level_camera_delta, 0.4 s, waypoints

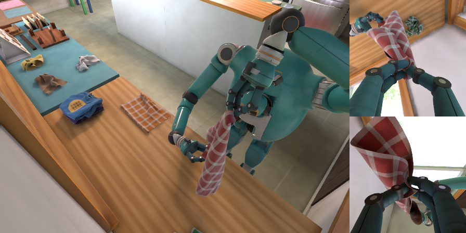R 125 740 436, 54 -40 -74, 81 0 59, 0, tips 0 -4 141, 12 7 144, -12 6 144. L 167 417 392, -39 84 -37, 26 -28 -92, 0, tips 0 5 141, 12 -6 144, -12 -9 146. Base. Camera 1761, 0 74 67, 100 0 0

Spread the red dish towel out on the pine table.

R490475515528496522500t500518488i500484492m500484492 L505530495498514490500t500481488i500516491m500519490 B500500500
